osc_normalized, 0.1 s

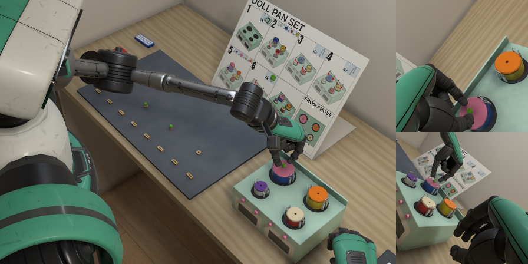R 538 -172 136, 21 46 -86, 36 79 50, 12, tips 15 33 124, 21 60 125, 4 61 125, -12 61 122, -28 63 109. L 557 85 135, -1 -1 -100, -100 4 1, 5, tips 15 -33 124, 16 -61 126, 7 -44 75, -10 -40 66, -21 -39 60. Base. Camera 99 -584 1029, 24 66 -71, 94 -34 0

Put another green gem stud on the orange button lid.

[0.000, 0.000, 0.000, 0.000, 0.000, 0.000, 0.75, 0.000, 0.000, 0.000, 0.000, 0.000, 0.000, 0.000, 0.000, 0.000, 0.000, 0.000, 0.000, 0.000, 0.000, 0.000, -0.021, 0.034, 0.037, 0.000, 0.000, 0.042, 0.86, 0.000, 0.011, 0.000, -0.006, -0.017, 0.001, 0.000, 0.000, 0.000, 0.000, 0.000, 0.000, 0.000, 0.000, 0.000, 0.000, 0.000, 0.000]
